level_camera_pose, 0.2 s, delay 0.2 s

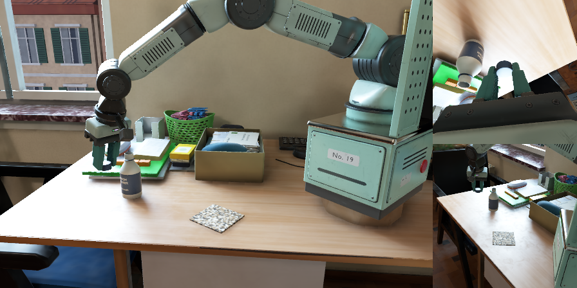R -280 290 770, -25 95 20, -63 0 -78, 29. Camera 420, 0 30 95, 100 0 0
R430572443475595520437500422029

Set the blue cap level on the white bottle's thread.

R435562452470595512462500407000
